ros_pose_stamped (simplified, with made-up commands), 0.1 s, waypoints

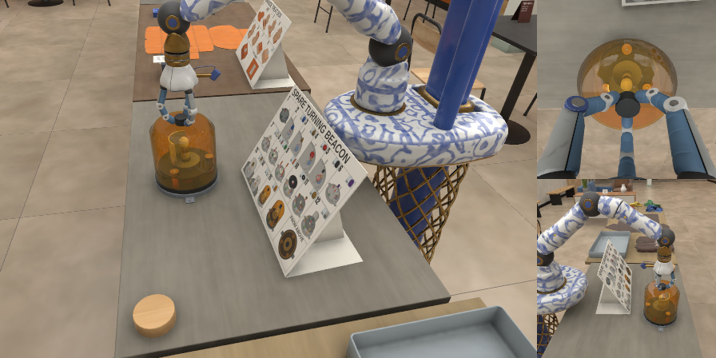R 620 12 198, 2 1 -100, 50 87 1, 28, tips 0 -19 145, 19 11 146, -21 13 146. Base. Camera 634 983 722, -20 -77 -60, -97 23 4
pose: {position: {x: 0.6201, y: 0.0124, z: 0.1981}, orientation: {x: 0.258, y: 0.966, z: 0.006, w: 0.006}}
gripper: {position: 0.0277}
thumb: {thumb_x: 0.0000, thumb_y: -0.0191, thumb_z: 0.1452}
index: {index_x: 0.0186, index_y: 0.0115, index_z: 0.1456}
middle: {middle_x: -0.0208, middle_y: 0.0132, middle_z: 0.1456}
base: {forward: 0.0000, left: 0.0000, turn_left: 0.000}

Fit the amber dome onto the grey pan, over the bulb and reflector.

pose: {position: {x: 0.6200, y: 0.0115, z: 0.1817}, orientation: {x: 0.258, y: 0.966, z: 0.003, w: 0.001}}
gripper: {position: 0.0131}
thumb: {thumb_x: 0.0000, thumb_y: 0.0107, thumb_z: 0.1264}
index: {index_x: -0.0186, index_y: -0.0106, index_z: 0.1157}
middle: {middle_x: 0.0180, middle_y: -0.0099, middle_z: 0.1159}
